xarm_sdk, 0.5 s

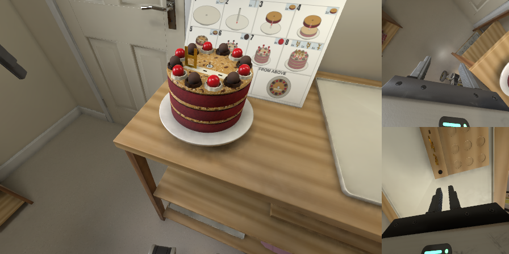R 409 -536 130, -4 -16 -99, -97 24 0, 16. L 372 421 182, 25 7 -97, 26 -97 0, 68. Base. Camera 118 9 357, 66 8 -74, 11 -99 0
right.set_servo_cartesian([408.8, -535.8, 130.2, 179.8, -9.6, -103.8])
right.set_gripper_position(125)
left.set_servo_cartesian([372.2, 420.9, 182.4, 180.0, -15.1, 15.1])
left.set_gripper_position(529)
base.move(0.0, 0.0, 0.0)

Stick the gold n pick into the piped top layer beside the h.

right.set_servo_cartesian([402.1, -613.8, 101.2, 179.9, -10.0, -102.9])
left.set_servo_cartesian([371.9, 420.9, 182.4, 180.0, -15.1, 15.1])
base.move(0.0, -0.1, 0.0)
